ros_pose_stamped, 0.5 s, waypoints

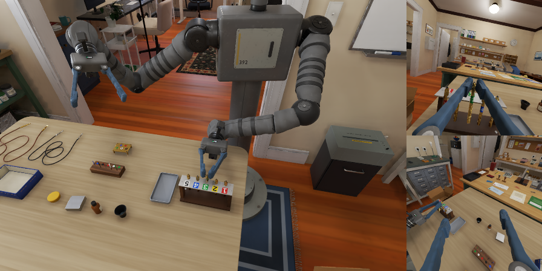R 421 -537 335, 80 36 -49, 51 -83 22, 124. L 545 -212 127, 97 -21 11, -21 -98 2, 8. Camera 980 -221 692, -74 0 -68, 1 100 -1
right_pose: {position: {x: 0.4213, y: -0.5371, z: 0.3353}, orientation: {x: -0.815, y: -0.284, z: -0.503, w: 0.043}}
right_gripper: {position: 0.1240}
left_pose: {position: {x: 0.5453, y: -0.2125, z: 0.1271}, orientation: {x: 0.663, y: -0.062, z: 0.741, w: 0.088}}
left_gripper: {position: 0.0082}

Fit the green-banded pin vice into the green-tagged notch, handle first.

right_pose: {position: {x: 0.4212, y: -0.5371, z: 0.3352}, orientation: {x: -0.815, y: -0.284, z: -0.503, w: 0.043}}
left_pose: {position: {x: 0.5485, y: -0.2131, z: 0.1089}, orientation: {x: 0.663, y: -0.063, z: 0.741, w: 0.088}}
left_gripper: {position: 0.0000}
